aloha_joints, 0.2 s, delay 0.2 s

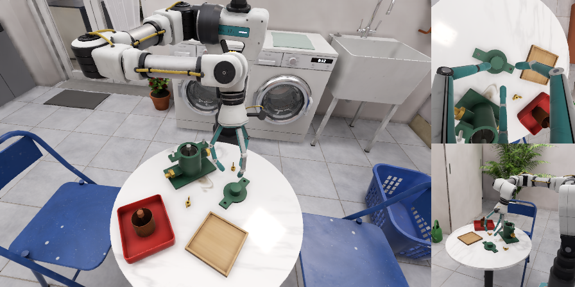R joints 94 18 -87 111 -109 84 -62, 467 112 114, 26 17 -95, 88 -44 16, 58, tips 0 -35 199, 31 17 199, -31 18 199. Torso joints 247. Camera 911 157 594, -73 -18 -65, -27 96 4
[1.637, 0.318, -1.512, 1.940, -1.898, 1.465, -1.080, 0.33, 0.000, -0.035, 0.199, 0.031, 0.017, 0.199, -0.031, 0.018, 0.199, 0.247]

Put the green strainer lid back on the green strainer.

[1.560, 0.301, -1.573, 1.890, -1.977, 1.380, -1.155, 0.33, 0.000, -0.035, 0.199, 0.031, 0.017, 0.199, -0.031, 0.018, 0.199, 0.247]
